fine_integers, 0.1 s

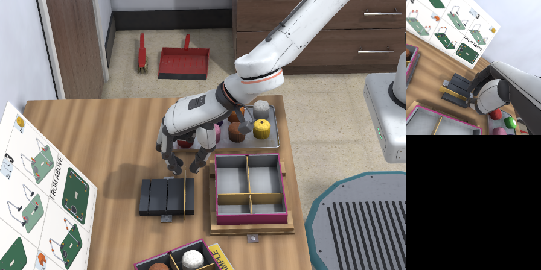R 669 292 83, 8 -2 -100, 99 -12 8, 14, tips 22 49 176, 34 84 178, 9 85 178, -14 57 94, -30 55 84. Camera 620 1340 1051, 1 -76 -64, -100 1 -2
66874,29245,8290,23001,20445,686,1438,2152,4878,17631,3364,8426,17797,911,8466,17788,-1404,5691,9374,-3048,5527,8448

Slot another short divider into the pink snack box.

67340,29165,7347,21826,21662,929,1460,2155,4881,17636,3365,8372,17804,907,8434,17784,-1416,5642,9334,-3013,5525,8447
